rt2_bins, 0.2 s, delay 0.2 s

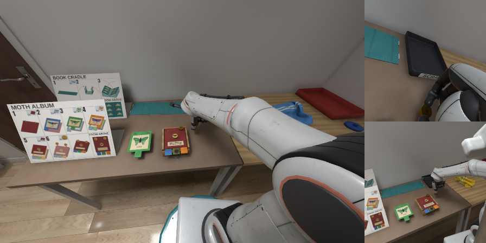R 548 101 47, 1 1 -100, 90 -44 0, 8, tips 23 46 154, 25 87 155, 9 64 89, -14 61 80, -31 59 72. Base. Camera 22 161 594, 71 4 -70, 6 -100 0

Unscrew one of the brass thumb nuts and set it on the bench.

0 128 128 118 128 129 128 255 128 127 128 128 128 128 128 128 128 128 128 128 128 128 128 128 128 128
